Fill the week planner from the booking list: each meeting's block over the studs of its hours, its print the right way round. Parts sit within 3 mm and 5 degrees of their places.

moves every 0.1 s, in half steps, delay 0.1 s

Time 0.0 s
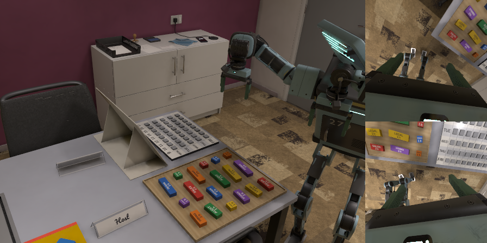C530 R564665594499600500418499557110e591627664 L640662518500600500418500557110e709622487

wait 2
B501497498
B501494495
B501491492
B502489489
B503486487
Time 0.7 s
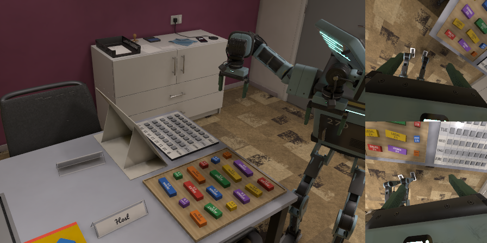C530 R560665599499600500419499559110e589627668 L635662521500600500419500559110e703622489

B503484486
B503481483
B503479481
B504477479
B504474477
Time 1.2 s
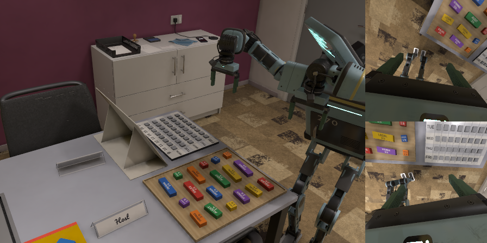C530 R552665612499600500423499563110e586627678 L622662530500600500423500564110e690622493

B505472475
B505470473
B505469472
B505467470
B505466469
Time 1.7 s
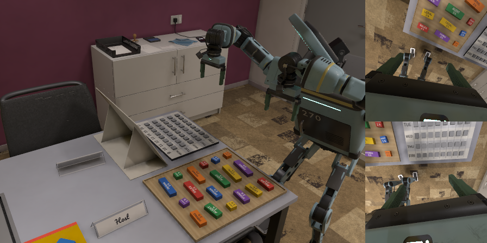C530 R540665636499600500429499571110e580627697 L601662547500600500430500571110e666622503

B506464467
B506463466
B506463466
B506462466
B506461465
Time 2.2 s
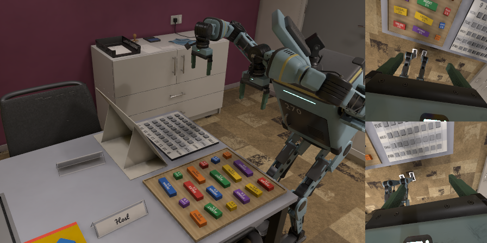C530 R527665670499600500440499580110e576627728 L575662574500600500441500580110e631622523

B506460464
B506460464
B506461465
B506461465
B506462466
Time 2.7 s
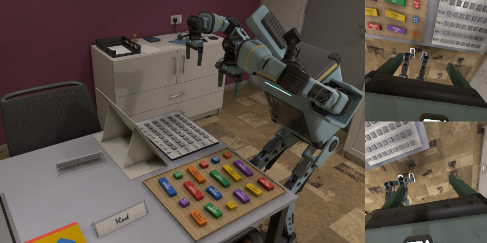C530 R520665702499600500450499587110e575627750 L555662600500600500451500587110e607622540

B506462466
B506463466
B506464467
B505465469
B505467470
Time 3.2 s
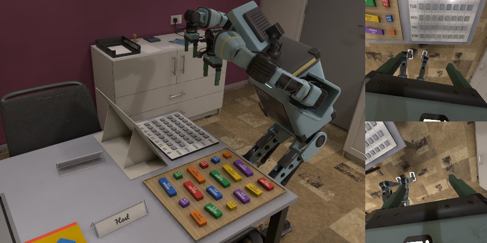C530 R516665739500600500463499593110e578627781 L537662633500600500464500593110e578622569

B505468471
B505470473
B505472475
B504474476
B504476478
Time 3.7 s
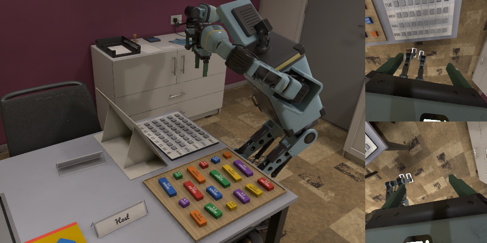C530 R517665763500600501472499596110e582627798 L528662656500600500473500596110e564622587

B504479481
B503481483
B503483485
B502486487
B502489490
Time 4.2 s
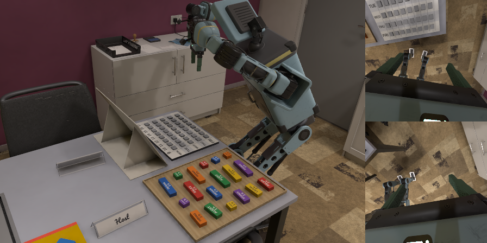C530 R519665783500600501479499598110e588627814 L522662675500600500480500598110e552622605

B502491492
B501494494
B500497497
hold
hold
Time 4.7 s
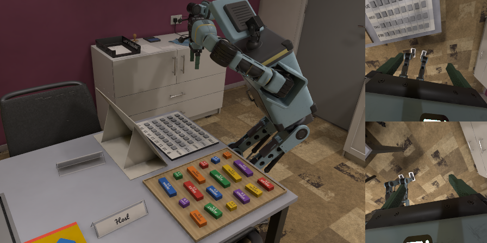C530 R520665787500600501481499598110e589627818 L521662679499600500482500598110e549622609

hold
hold
hold
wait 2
R502506490500502500500 L507512481500512500460
R508514478500506500500 L515528461500522500460
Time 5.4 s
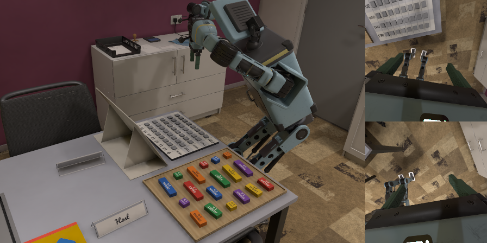C530 R520665787500600501481499598110e589627817 L521662679499600500481500598110e549622609

R510520463500510500500 L522538445500526500460
R512524456500512500500 L525544434500526500460
R514526454500512500500 L530552424500526500469
R514526451499512498500 L532558418500526500500e520534412
R514526451499514498500 L535558415500524497500e527536411
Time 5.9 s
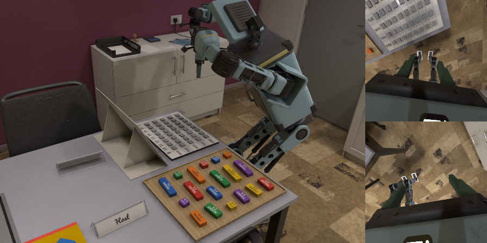C530 R523671777499600501490499599110e588625817 L528673663499600500505500600050e550630590

R514528451500514500500 L535558415500524497500e533538415
R514528451500512500500 L535558415500526500500
R514526451498512501500 L534558413500526500500
R512526453497514500500 L534558413499526498500
R512528453499514498500 L534558416499526498500
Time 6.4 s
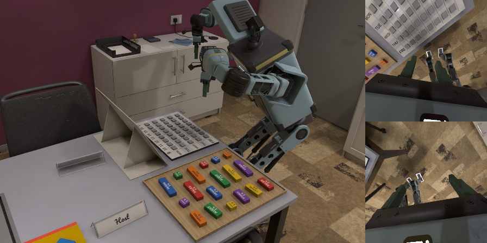C530 R527679764500600501502499600110e585621814 L537689640499600501529500596047e561641566

R515528453500512500500 L534558416500526500500
R514526454500512500500 L534558413500526500500
R510520463500510500500 L534556413499524498500e586536438
R508516472497506500500 L534558413497526500500e591530444
R504508486 L535556415498526501500
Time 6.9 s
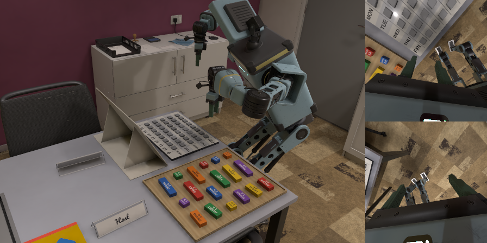C530 R530686751500600501515499599110e579613808 L547707613500600500554500584047e586656544

R503502497500502500500 L535556415500526500500
L534556413499526498500
R500500500500500500500 L534554413499526498500
R498500501 L534550419500526500500
L532546426500524500500
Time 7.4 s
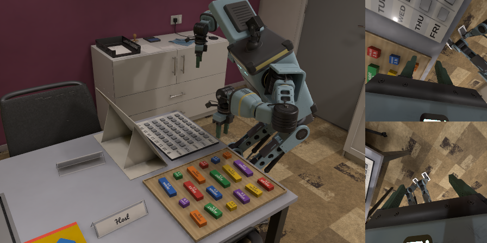C530 R531687750500600500516500599110e579613807 L557723590500600500573500568047e614663535

L526538438498518501500
L520528452498510501500
L509514474
hold
L500500500
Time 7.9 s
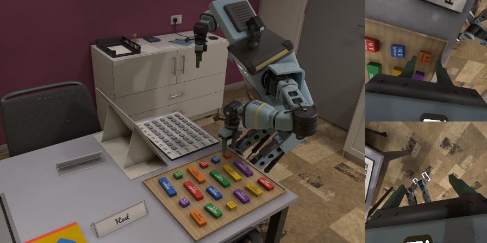C530 R531687750500600500516500599110e579613807 L562730577500600500581500559047e626664535

hold
E502500
E514500
L500500500500502500500 E537500
E567500
E597500
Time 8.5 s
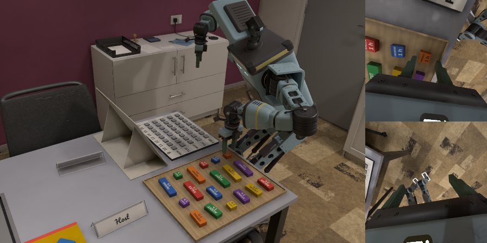C530 R531687750500600500516500599110e579613807 L562730577500600500581500559047e626664535

E623500
E643500
E656500
E659500
E653500
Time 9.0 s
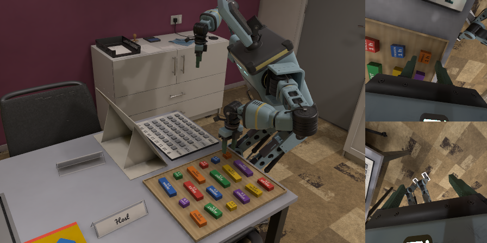C530 R531687750500600500516500599110e579613807 L562730577500600500581500559047e626664535

E640500
E619500
E591500
E558500
hold
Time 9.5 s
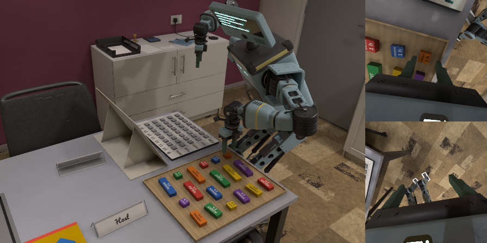C530 R531687750500600500516500599110e579613807 L562730577500600500581500559047e626664535

hold
hold
hold
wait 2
L500502500
L494516500500508500500
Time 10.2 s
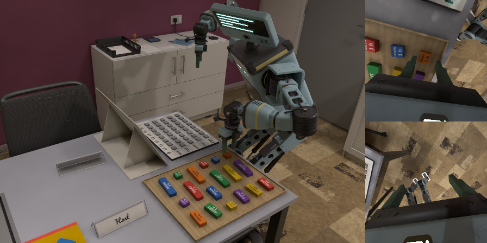C530 R531687750500600500516500599110e579613807 L562730577500600500581500559047e626664535

L492528497500514500500
L495532497500510500500
L499528498
L500516500
hold
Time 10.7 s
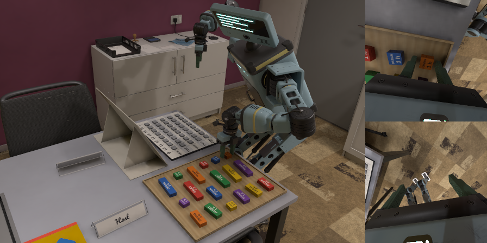C530 R531687750500600500516500599110e579613807 L561737577500600500585500553047e623665535

hold
L500500500500500500472
hold
hold
hold
